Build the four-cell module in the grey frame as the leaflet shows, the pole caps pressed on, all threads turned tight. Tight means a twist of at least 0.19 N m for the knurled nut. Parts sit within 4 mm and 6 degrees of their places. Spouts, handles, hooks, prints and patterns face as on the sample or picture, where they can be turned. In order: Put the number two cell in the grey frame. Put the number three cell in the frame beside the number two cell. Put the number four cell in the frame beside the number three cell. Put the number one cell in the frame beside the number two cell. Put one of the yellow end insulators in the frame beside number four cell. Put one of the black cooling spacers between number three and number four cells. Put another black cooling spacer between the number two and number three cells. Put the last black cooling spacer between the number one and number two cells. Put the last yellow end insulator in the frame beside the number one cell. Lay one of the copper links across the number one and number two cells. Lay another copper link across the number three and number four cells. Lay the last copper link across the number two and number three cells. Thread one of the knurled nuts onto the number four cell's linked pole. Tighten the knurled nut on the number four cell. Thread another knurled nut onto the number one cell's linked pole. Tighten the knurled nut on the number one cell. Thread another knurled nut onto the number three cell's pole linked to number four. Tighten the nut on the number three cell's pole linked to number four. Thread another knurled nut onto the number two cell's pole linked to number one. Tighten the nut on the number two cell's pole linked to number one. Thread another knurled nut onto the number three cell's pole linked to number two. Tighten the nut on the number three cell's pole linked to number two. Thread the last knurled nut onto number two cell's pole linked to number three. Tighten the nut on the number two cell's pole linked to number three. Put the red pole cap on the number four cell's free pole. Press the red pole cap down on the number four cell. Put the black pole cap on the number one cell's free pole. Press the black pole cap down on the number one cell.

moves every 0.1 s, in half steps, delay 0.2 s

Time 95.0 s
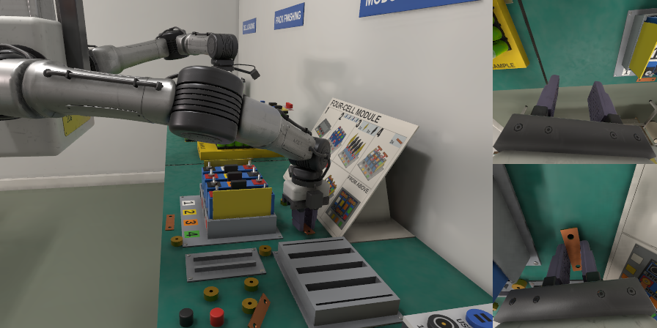C518 R536598437500600500594500535019e486518379 L482546526500600500495500400046e434499591

R465408539500506500500e496436502
R446424560500508500500
R432440575499510502500
R422454583499510502500
R424462584500510500500
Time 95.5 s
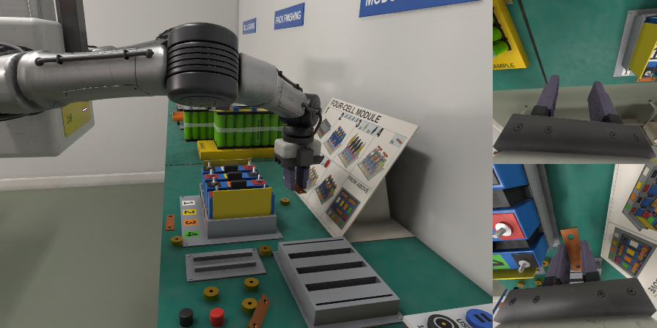C518 R527575447501600500595499530019e486504381 L483546525500600500495500400046e434499591

R432474575502510501500e502470544
R441486564502508501500e502478544
R454502549500506500500
R464516536500506500500
R480520520
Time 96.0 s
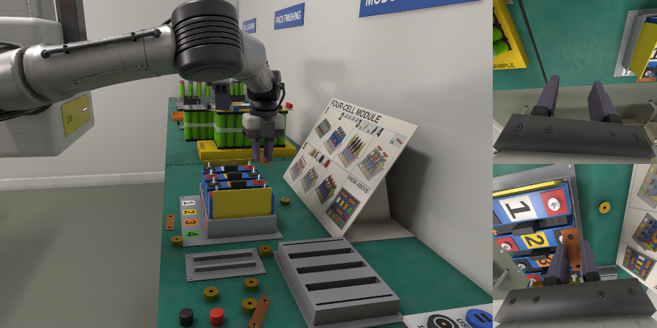C518 R508568468501600500598499521019e486498392 L482546526500600500495500400046e434500591

R493518507
hold
hold
hold
R502504501
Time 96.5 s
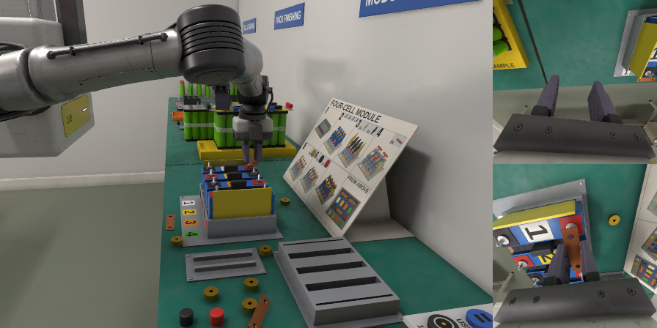C518 R505571470500600500598500520019e487500395 L482546525500600500495500400046e434499591

R503508499501500503500
R501510498
R500510500
R500510500
R500510500
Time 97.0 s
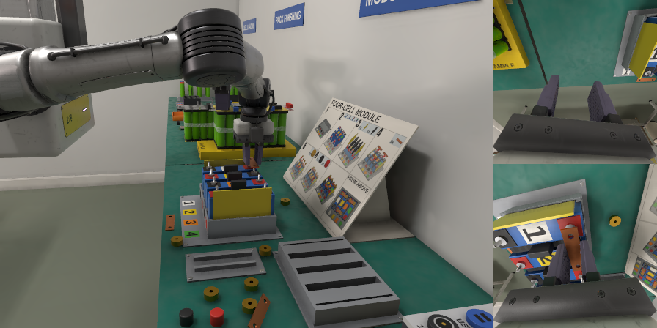C518 R505573470499600500598501520019e487502395 L482546525500600500495500400046e434499591

R500512500
R500512500
R500510500
R500508500
R500506500500500500510
